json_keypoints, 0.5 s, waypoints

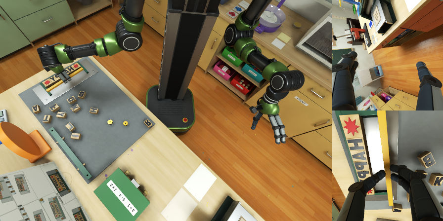R 141 -677 74, 0 0 -100, 69 73 0, 8, tips 0 -13 145, 12 13 147, -12 13 147. L 495 294 252, 77 14 -62, -61 -9 -78, 126, tips 0 75 145, 12 -74 147, -12 -74 147. Base. Camera 679 -203 869, -41 10 -91, 2 99 10
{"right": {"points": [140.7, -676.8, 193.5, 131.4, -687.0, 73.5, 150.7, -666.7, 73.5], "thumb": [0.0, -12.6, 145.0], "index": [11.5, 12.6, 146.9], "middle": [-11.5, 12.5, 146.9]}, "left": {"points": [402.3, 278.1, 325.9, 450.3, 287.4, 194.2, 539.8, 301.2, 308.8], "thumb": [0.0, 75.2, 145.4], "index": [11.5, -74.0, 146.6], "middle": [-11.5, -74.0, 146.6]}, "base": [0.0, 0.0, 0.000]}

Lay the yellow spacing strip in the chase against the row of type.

{"right": {"points": [132.6, -682.9, 191.5, 124.9, -689.8, 71.5, 139.2, -675.8, 71.5], "thumb": [0.0, -4.2, 141.6], "index": [11.5, 4.9, 144.2], "middle": [-11.5, 4.9, 144.3]}, "left": {"points": [402.4, 278.2, 325.9, 450.2, 287.5, 194.2, 539.9, 301.4, 308.7], "index": [11.5, -74.1, 146.5], "middle": [-11.5, -74.1, 146.5]}, "base": [0.1, 0.1, 0.000]}
